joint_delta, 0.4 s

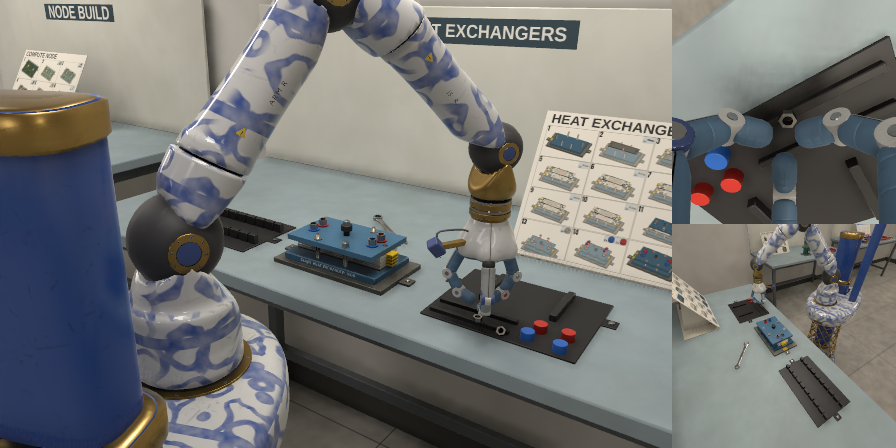R joints 46 30 -8 107 7 44 -66, 333 -356 38, 1 0 -100, 99 13 1, 19, tips 0 -17 133, 15 8 132, -15 9 132. Torso joints 504. Base. Camera -546 -354 496, 91 24 -35, 25 -97 -1

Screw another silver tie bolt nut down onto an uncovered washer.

R500503499502500494501501t500500500i500500500m500500500 B500500500
